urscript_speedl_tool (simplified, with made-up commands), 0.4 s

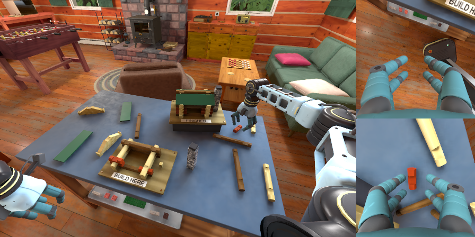R 331 522 532, 0 100 0, 64 0 -77, 39, tips 19 -27 131, 19 28 131, -19 28 131, -19 -28 131. L -352 432 123, 0 100 0, 100 0 2, 31, tips 18 24 131, 19 -23 131, -19 -24 131, -19 24 131. Base. Head -23 42. Camera 572, 0 67 74, 100 0 0

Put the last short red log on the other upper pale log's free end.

right: speedl(in_tool([0.001, -0.015, 0.003, 0.00, -0.01, -0.02]), a=5)
right: rq_move(189)
right: set_thumb([0.000, 0.001, 0.000])
right: set_index([0.000, -0.002, 0.000])
right: set_middle([0.000, 0.001, 0.003])
right: set_ring([0.000, 0.002, 0.000])
left: speedl(in_tool([0.000, 0.000, 0.000, 0.00, 0.00, 0.00]), a=5)
left: rq_move(183)
left: set_thumb([0.000, 0.000, 0.000])
left: set_index([0.000, 0.000, 0.000])
left: set_middle([0.000, 0.000, 0.000])
left: set_ring([0.000, 0.000, 0.000])
set_base([0.000, 0.000, 0.000])
set_head([0.00, 0.00])
